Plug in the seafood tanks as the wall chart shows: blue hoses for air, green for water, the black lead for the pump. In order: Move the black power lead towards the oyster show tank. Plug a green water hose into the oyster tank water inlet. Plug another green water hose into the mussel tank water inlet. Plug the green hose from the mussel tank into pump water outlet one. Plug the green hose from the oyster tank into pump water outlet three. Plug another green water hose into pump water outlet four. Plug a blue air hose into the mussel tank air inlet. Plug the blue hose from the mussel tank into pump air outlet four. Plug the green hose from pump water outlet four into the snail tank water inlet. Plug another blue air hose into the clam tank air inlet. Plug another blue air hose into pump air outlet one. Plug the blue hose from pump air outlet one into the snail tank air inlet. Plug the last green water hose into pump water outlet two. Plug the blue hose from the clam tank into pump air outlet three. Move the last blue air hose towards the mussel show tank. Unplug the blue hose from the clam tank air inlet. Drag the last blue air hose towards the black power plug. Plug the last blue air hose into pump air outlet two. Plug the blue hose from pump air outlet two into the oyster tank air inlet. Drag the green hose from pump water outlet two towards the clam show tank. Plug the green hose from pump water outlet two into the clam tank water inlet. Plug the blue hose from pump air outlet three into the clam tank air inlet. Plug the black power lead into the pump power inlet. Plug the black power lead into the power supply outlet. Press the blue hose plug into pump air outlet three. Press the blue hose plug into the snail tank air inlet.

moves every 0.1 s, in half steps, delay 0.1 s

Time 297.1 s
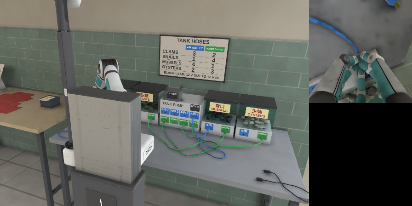C520 R419678682516589542521455587003t500485648i511484647m507496637r499505641l495495643e442570574

R515480520
R512480520
R509482521
R509482521
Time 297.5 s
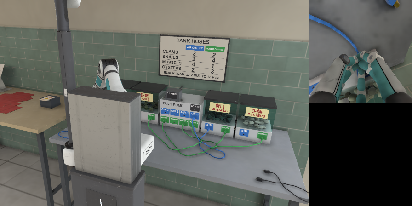C520 R419677682516590541521456587003t500484648i511483647m507496637r499505641l495495643e442570574

hold
R513484522
hold
hold
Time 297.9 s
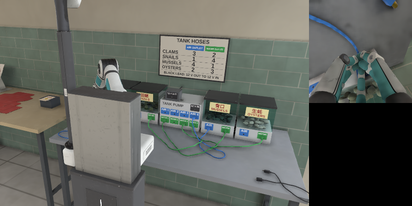C520 R419676683516590541521456587003t500484648i511483647m507496637r499505641l495495643e442570574

R512490520
R510494522
R512496520
R513496519
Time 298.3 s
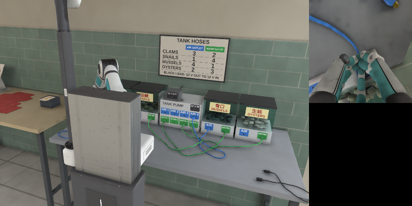C520 R419677683516590541521456587003t500484648i511483647m507496637r499505641l495495643e442571574

R508500515i480516485
R503502515
R503498515
R506500515
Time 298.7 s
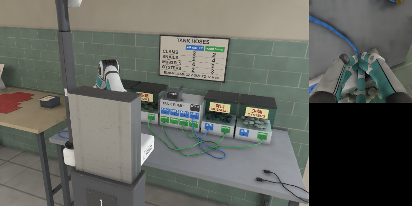C520 R420678683516589542521455587003t500484648i511488646m506498638r499507642l495496643e442572575

hold
hold
R502502507t500515491i482510488m496500498r504490493l511505492
R498502499t500502496i497505495m504510504r495502500l496501499
